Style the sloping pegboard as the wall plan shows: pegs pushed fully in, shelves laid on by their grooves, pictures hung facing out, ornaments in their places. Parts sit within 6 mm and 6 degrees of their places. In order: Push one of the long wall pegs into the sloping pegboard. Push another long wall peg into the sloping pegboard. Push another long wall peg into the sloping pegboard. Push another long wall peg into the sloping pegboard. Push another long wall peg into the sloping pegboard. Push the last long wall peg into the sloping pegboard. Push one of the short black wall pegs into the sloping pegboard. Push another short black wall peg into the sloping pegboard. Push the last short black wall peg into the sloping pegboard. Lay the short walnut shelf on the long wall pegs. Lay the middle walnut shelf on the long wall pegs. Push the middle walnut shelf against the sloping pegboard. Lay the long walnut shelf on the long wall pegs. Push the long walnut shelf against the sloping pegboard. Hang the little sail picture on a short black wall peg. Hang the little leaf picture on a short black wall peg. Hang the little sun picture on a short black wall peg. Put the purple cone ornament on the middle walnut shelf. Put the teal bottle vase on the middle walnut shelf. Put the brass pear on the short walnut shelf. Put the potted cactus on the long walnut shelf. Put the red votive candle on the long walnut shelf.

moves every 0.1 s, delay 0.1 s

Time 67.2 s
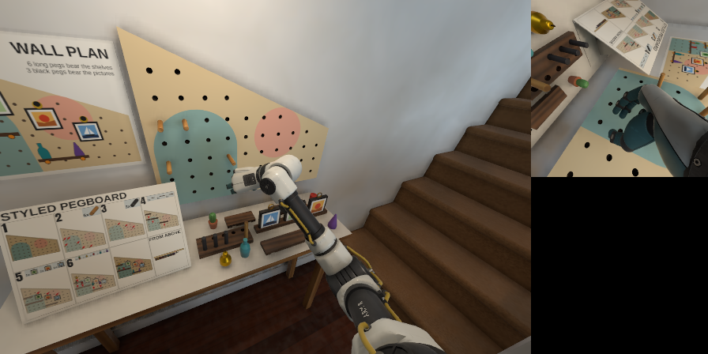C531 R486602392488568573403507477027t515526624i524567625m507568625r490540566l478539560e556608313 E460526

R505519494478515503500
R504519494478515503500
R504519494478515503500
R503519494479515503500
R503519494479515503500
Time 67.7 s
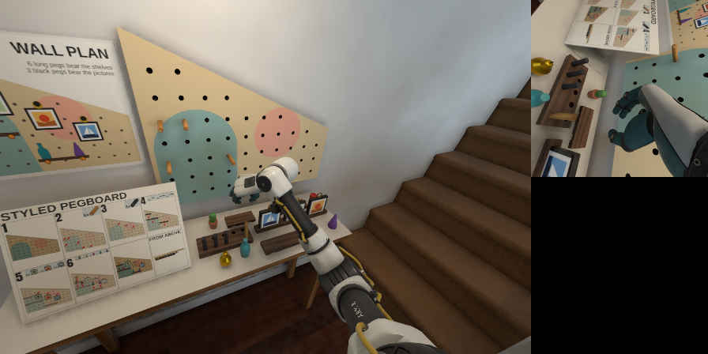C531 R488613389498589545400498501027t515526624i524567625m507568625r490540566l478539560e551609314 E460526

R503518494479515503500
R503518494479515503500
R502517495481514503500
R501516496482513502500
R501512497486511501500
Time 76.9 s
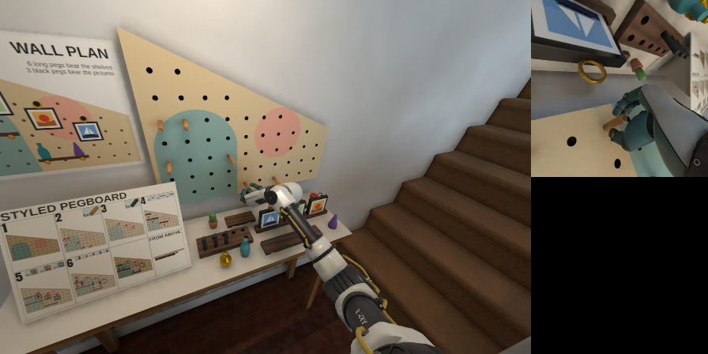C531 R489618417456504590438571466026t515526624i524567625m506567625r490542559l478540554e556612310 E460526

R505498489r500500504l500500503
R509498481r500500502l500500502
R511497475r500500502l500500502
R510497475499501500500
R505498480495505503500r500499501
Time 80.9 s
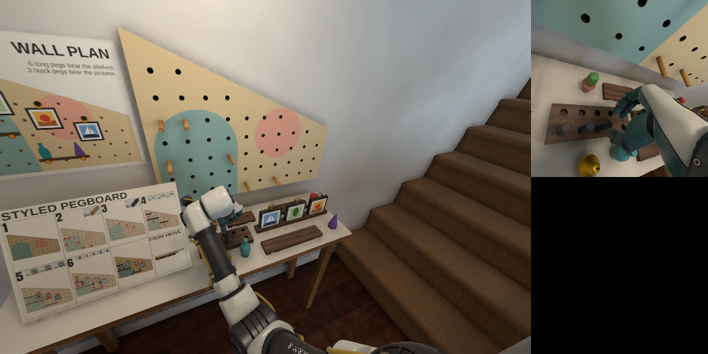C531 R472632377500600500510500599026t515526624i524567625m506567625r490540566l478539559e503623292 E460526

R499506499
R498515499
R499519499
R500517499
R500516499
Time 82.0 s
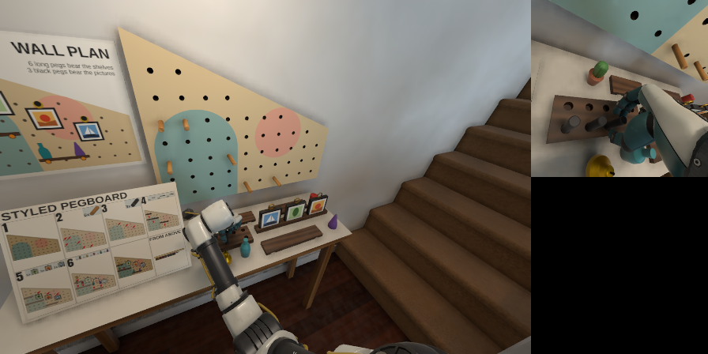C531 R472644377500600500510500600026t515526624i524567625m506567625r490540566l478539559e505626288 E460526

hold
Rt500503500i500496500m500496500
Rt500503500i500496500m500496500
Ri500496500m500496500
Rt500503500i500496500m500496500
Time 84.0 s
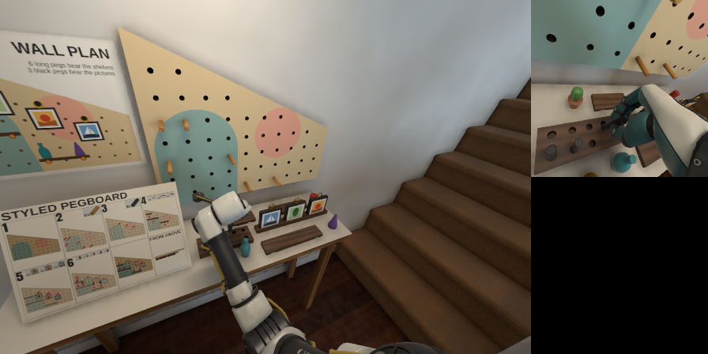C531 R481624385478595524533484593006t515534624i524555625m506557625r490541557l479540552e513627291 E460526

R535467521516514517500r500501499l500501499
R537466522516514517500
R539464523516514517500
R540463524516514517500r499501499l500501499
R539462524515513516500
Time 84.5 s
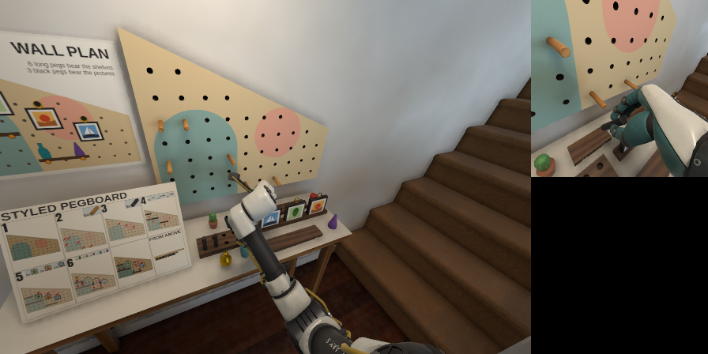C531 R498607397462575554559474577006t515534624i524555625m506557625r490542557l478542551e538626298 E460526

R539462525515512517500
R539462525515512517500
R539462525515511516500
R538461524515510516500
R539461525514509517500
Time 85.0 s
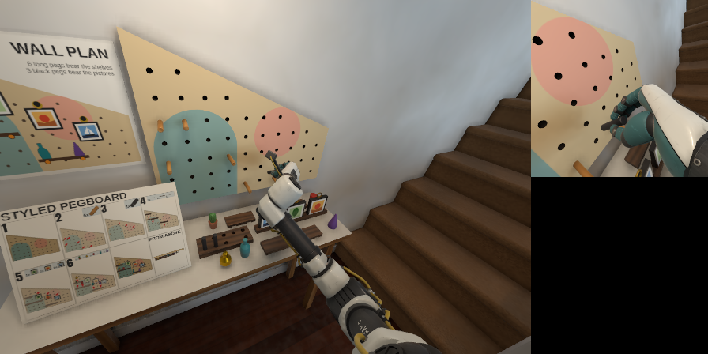C531 R521584414458541581582479554006t515534624i524555625m506557625r490542556l478542551e561613306 E460526

R540462525514508517500
R540463525514507518500
R537466522514506518500t501513496r500501500
R531471517513504518500
R520482510510502515500t501514495i498494498m500492496
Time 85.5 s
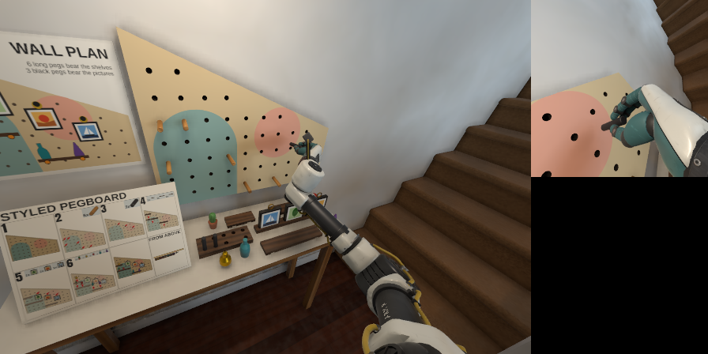C531 R539567426458509590590494542006t515535624i524555625m506557625r490543556l478542551e574599310 E460526

R510491504507501510500t501511496i498495498m500493497
hold
R500498499501500502500
hold
hold
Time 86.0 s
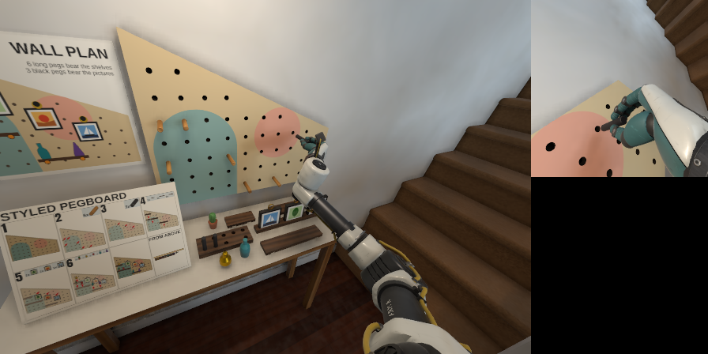C531 R542565427458500591591500542006t515534624i523555625m506557625r490543556l478542551e575598311 E460526

R497497506500501500500
R494497512500502499500
R491497515500502499500
R492498513500502500500
R495497510
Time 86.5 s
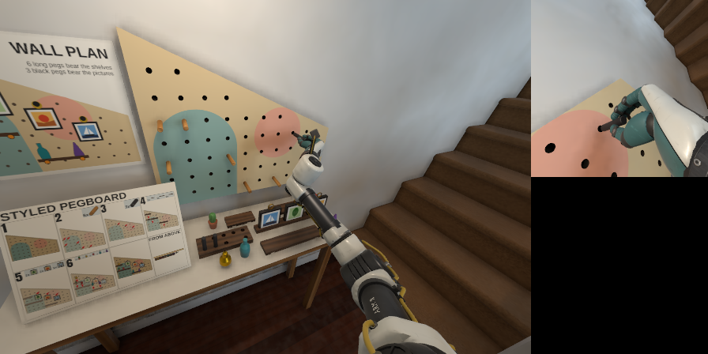C531 R539565434461500592592500539006t515534624i523555625m506557625r490543556l478542551e562602315 E460526

R497497507
R497497506
R496498505
R497498502
hold
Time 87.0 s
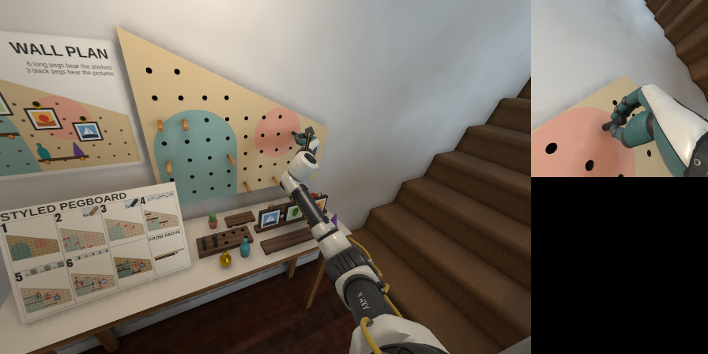C531 R537565438461500592592500539006t515534624i523555625m506557625r490543556l478542551e555603317 E460526

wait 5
R500497498
hold
hold
hold
R498498504
R495498509
R493498511
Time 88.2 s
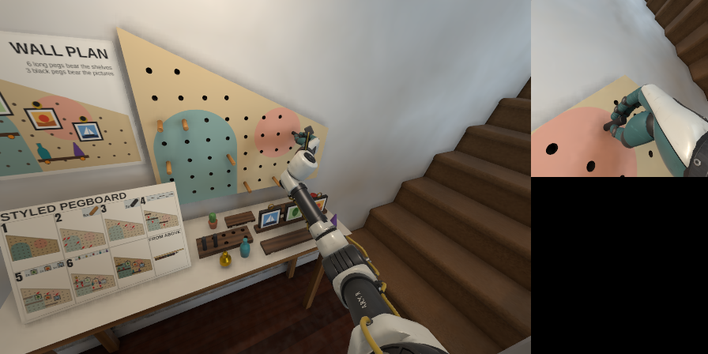C531 R536565440461500592592500539006t515534624i523555625m506557625r490543556l478542551e552602319 E460526

R494497509
R497498505t500511497i499496499
R499497500
Rt500513496i499495498m499492496
Rt501516495i499494498m499491496
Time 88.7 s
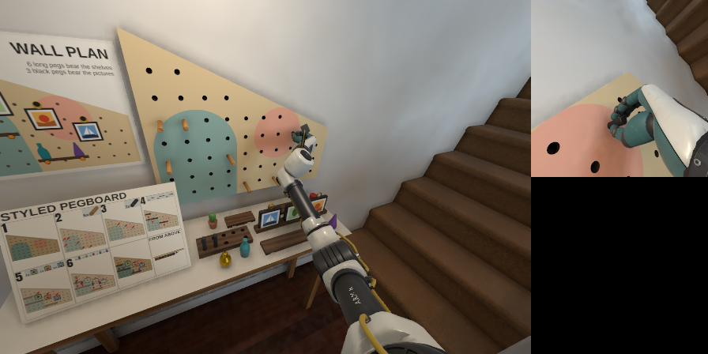C531 R535565443461500592592500539006t515534624i523554625m506557625r490543556l478542551e548601320 E460526

Rt501513496i499495498m500493497
Rt500504499i500499500m500498499
Rt500498500i500501500m500501500
Rt500496500i500504500m500503500
Rt500495500i500505500m500505500
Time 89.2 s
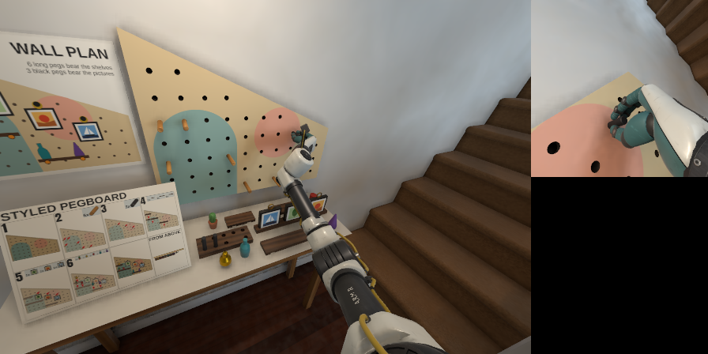C531 R535565443461500592592500539012t514531624i524557625m506559625r490543556l478542551e548601320 E460526

Rt501491500i501512500m501510500r500498503l501498502
Rt501496500i500509500m500508500r500497504l500499503
Rr500498506l501498506
R501498496m500501500l500499503
R504498490l501498503
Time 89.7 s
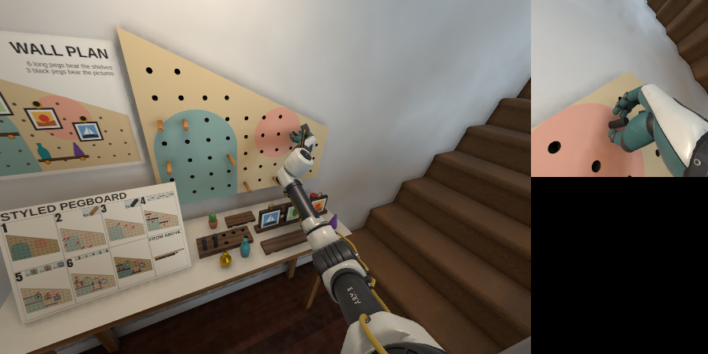C531 R535565442461500592592500539026t515527624i524567625m506568625r490540562l478540556e548601320 E460526

R508497482r500500502l501499503
R511497476r500500502
R510498474500501499500r500500502
R503500477496502494500r500500502l500500501
R494504480491502489500
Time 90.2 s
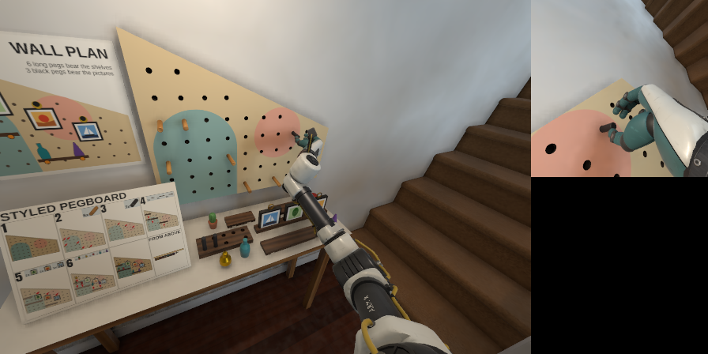C531 R538566431463506593593496537026t515527624i524567625m506568625r490540565l479539559e562603315 E460526

R478513479487500485500
R465522477484498484500
R458528476484496484500
R456530476484494484500
R456530476484493485500
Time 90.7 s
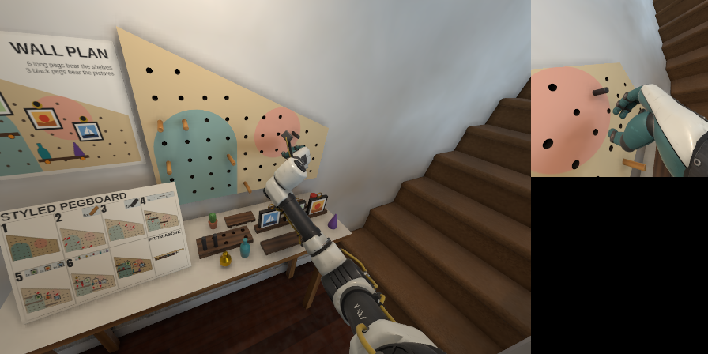C531 R522579420465539585588483545026t515527624i524567625m506568625r490540566l479539559e550612311 E460526

R457529476485493486500
R457529474485492487500
R457530473484492487500
R457529472484491487500
R457529471484491487500
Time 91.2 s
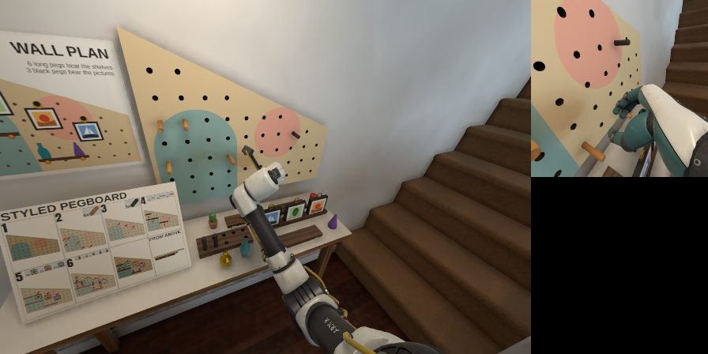C531 R499598406467570564575478562026t515527624i524567625m506568625r490540566l479539559e526621305 E460526

R459529470484491487500
R459529468483490487500
R460528468483490487500
R461528467483490487500
R461528465482489487500
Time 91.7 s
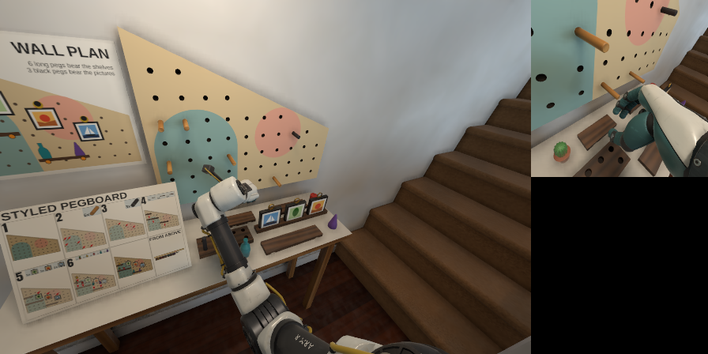C531 R475617386480593530555485582026t515527624i524567625m506568625r490540566l479539559e504622294 E460526

R463529466482488487500
R469528471484488487500
R476525476485489487500
R485519484488492490500
R493512492493495493500
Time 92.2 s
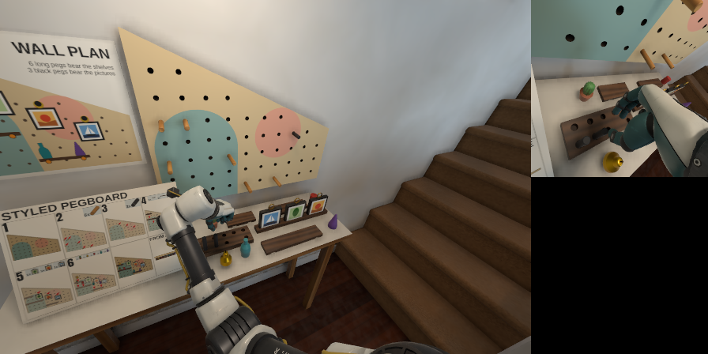C531 R463630374497600503538498592026t515527624i524567625m506568625r490540566l479539559e492619288 E460526

R498505497497497496500
R500500498499499499500
R500498499
hold
R500499499
R500506499
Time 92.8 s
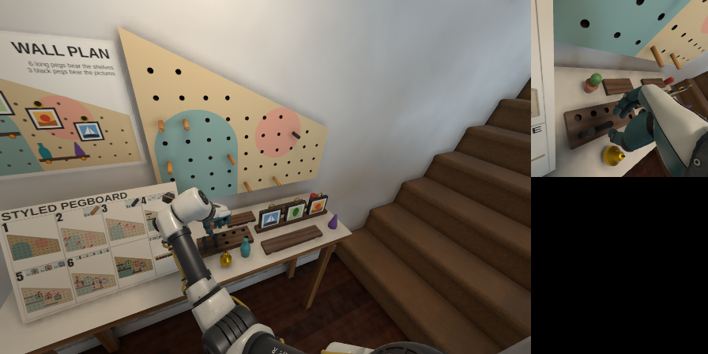C531 R463632373500600500536500593026t515527624i524567625m506568625r490540566l479539559e491618288 E460526

R501514500500500501500
R501518500
R500517499
R500517499
R500514499
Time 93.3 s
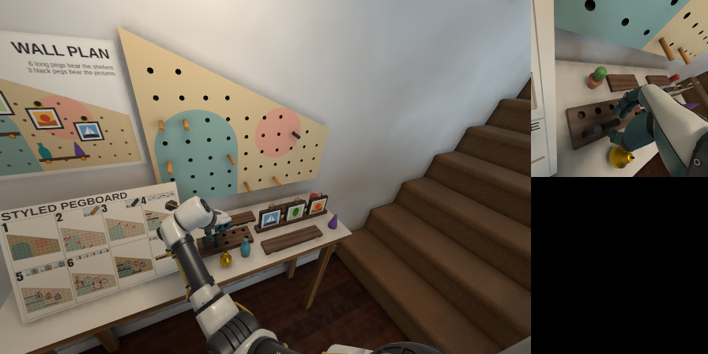C531 R463641373500600500536500593026t515527624i524567625m506568625r490540566l479539559e493621286 E460526

R500508499
hold
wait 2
Rt500503500i500496500m500496500
hold
Ri500496500m500496500
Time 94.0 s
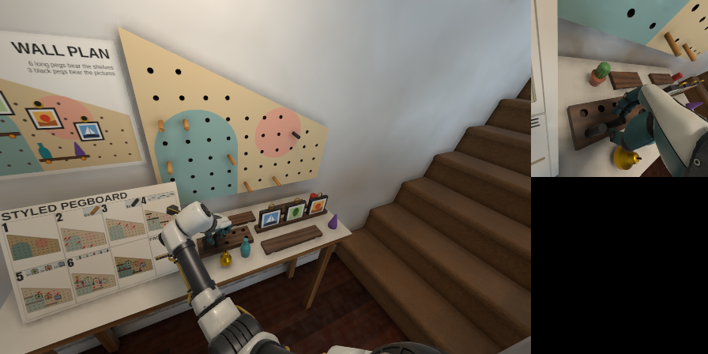C531 R463644373500600500536500593020t516529624i524564625m506564625r490540566l479539559e494622285 E460526

Rt500502500i500496500m500496500
Rt499502500i500496500m500496500
Rt499502500i500496500m500496500
Rt500503500i500496500m500496500
Ri500496500m500496500
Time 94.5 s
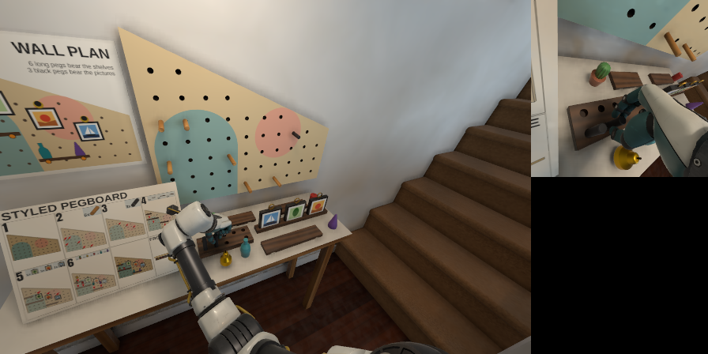C531 R463644373499600500536500593012t515532624i524558625m506559625r490540566l479539559e494622285 E460526

Rt500503500
Ri500499499m500499499
Rt501510497i499496498m500496498r500500498l500501498
Rt502517494i498493497m499493496r500500497l501500497
R500492499t502517494i498492497m499492496l501500497
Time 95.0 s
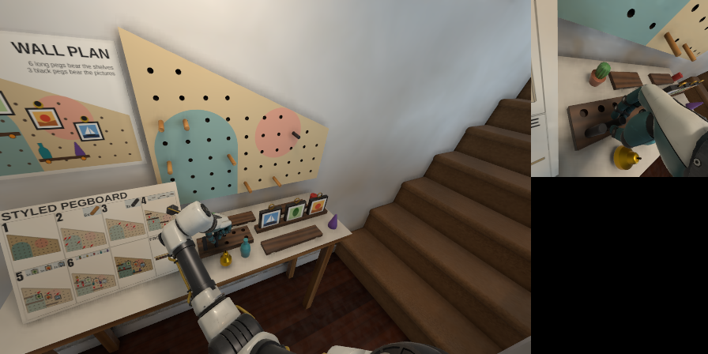C531 R463644373499600500536500593007t515535623i524557625m506557625r490540564l479539558e494622285 E460526

R500482498500499500500t502517494i498491497m499491496r500500497l501501497
R501473499502500501500t501516495r500500497l501501497
R503469501506502503500i498490497
R507463507512503507500r500500497l500500498
R514456516518505510500
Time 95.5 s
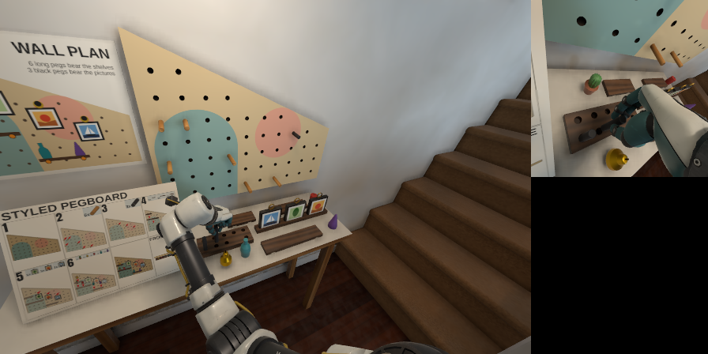C531 R464630375494599509538493592006t515535624i523556625m506556624r490540560l479540554e494621286 E460526

R521452523521506512500
R524451526522506512500t501516494r500501498l500501498
R525451526522505511500
R526451526522505511500
R527451525522504512500m500493497r500501499l500501499
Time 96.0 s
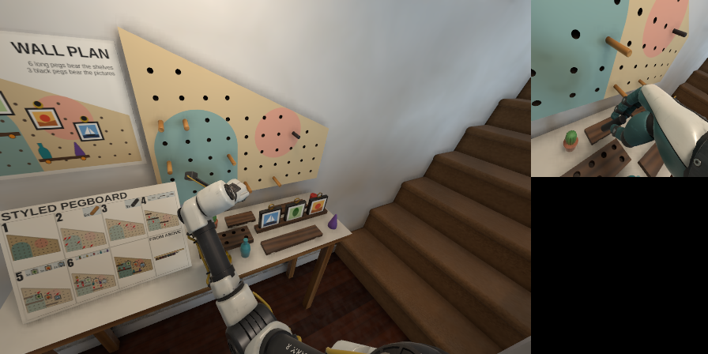C531 R476604391477585548551468580006t515535624i523556625m506556625r490541557l479541551e504623293 E460526

R528451524521504512500
R529451523521504511500
R530450521522504511500m500492496r499501499
R530451519521503512500
R531450518521502512500
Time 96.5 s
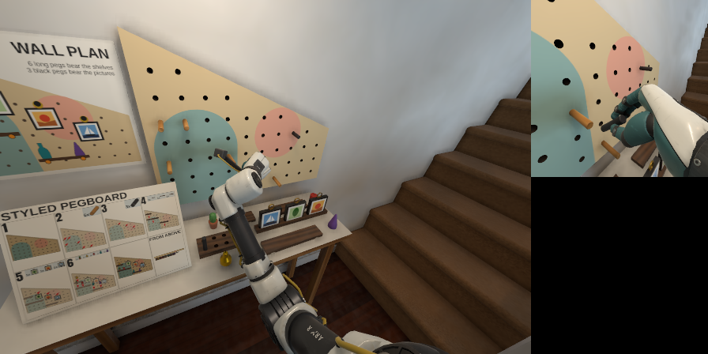C531 R491577404466554577564453561006t515535623i523556625m506556625r490542556l478542551e522621304 E460526

R531450516521502512500
R532451514522502512500
R529454511521501512500
R526461508520499511500
R519472504516499509500
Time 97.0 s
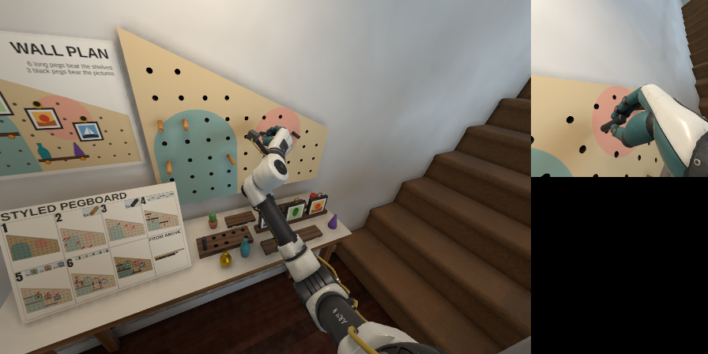C531 R507552413460513591576449541006t515535623i523556625m506556625r490542556l478542551e542613312 E460526

R511484501511499507500
R504493499506499504500
hold
R499497498501500501500
hold
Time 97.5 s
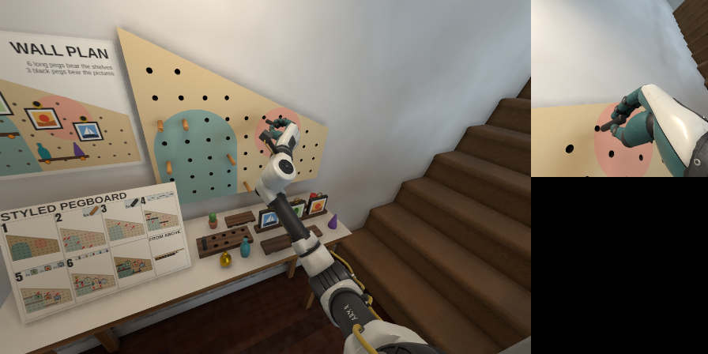C531 R510548413458500591579450536006t515535623i523556625m506556625r490542556l478542551e547612313 E460526

R500498498
hold
R499498502501501500500
R495498509503503501500
R492499513503503501500
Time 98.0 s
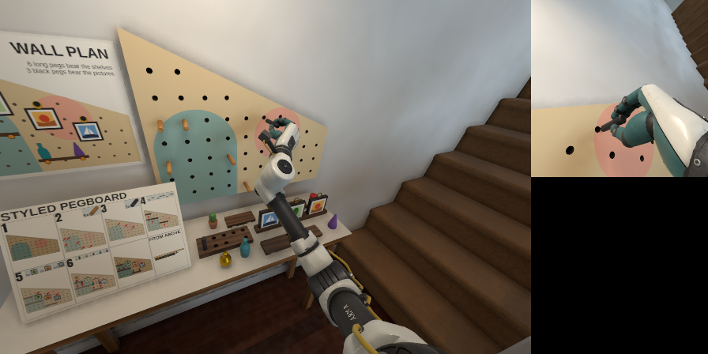C531 R509548415460498592580450534006t515535623i523556625m506556625r490542556l478542551e544612313 E460526

R491499513503502501500
R494498510
R496498508
R497498506
R496498506
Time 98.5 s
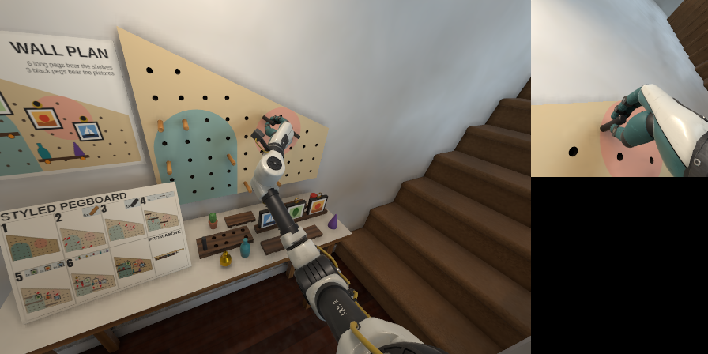C531 R506548422462496592581450531006t515535623i523556625m506556625r490542556l478542551e537610315 E460526

R497498504
hold
hold
hold
R498498503
R495498509
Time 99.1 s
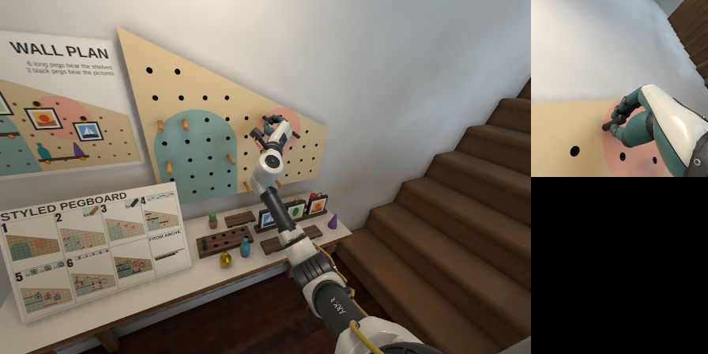C531 R505548423462496592581450531006t515535623i523556625m506556625r490542556l478542551e535609316 E460526

R493498511
R494498509
R497498505t500515495r500501500
hold
R499499500
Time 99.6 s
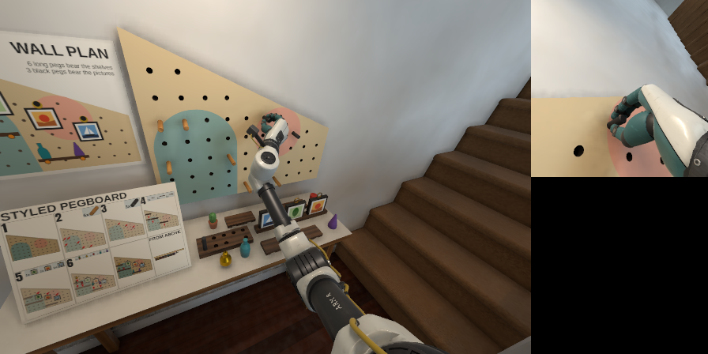C531 R503548428462495592581450531006t515535623i523556625m506556625r490543556l478542551e532607319 E460526

hold
Rt500512496i499493497m500495498
Rt500504499i500498499m500498499
Rt500499500i500501500m500501500
Rt500497500i500503500m500503500
Rt500495500i500505500m500505500
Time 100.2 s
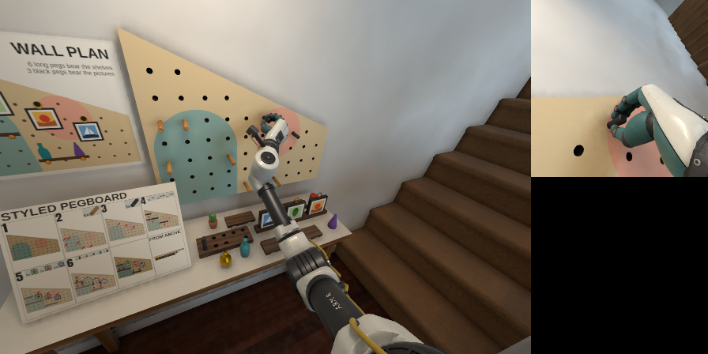C531 R503548428462496592581450531009t514533624i524557625m506557625r490543556l478542551e532607319 E460526

Rt501491500i500511500m500510500r500498503l500499504
Rt501494501i500510500r500497504l500499503
Ri500505500r500498507l501498505
R501497496l500500503
R505497489t500501500r500499503l500501503
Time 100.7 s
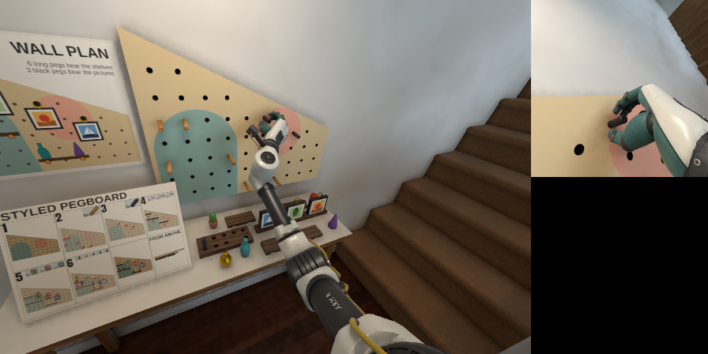C531 R503548428462496592581450531027t515526625i524568625m506568625r490540562l478540555e532607318 E460526

R509497481r500500502l500500502
R511497475r500500502
R510498474500500499500
R504501477496500496500l501500501
R496507480492499492500r500500501
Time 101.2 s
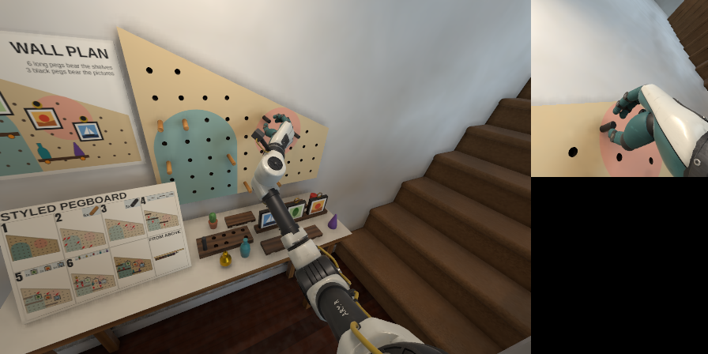C531 R507548417462499592580449532026t515526624i524568625m506568625r490540565l478540558e541612314 E460526

R485518479488498488500l500500501
R477529477485496485500l500499501
R471536476484494484500
R467540475483493484500
R466541475483492484500
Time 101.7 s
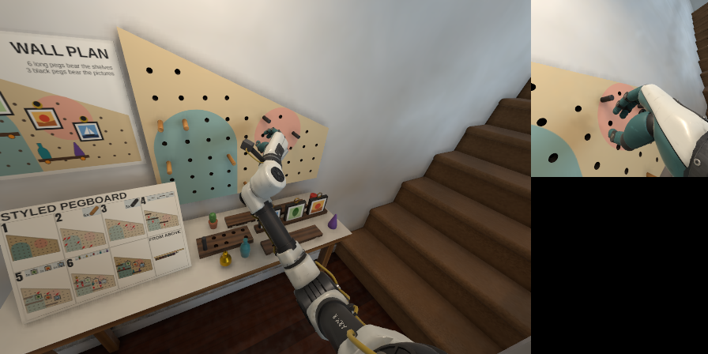C531 R497564407459529586564442550026t515527624i524568625m506568625r490540566l478539559e534621305 E460526

R466541475483490483500
R467542475483489483500
R468541475483488483500
R468539476484487482500
R468538476484486482500
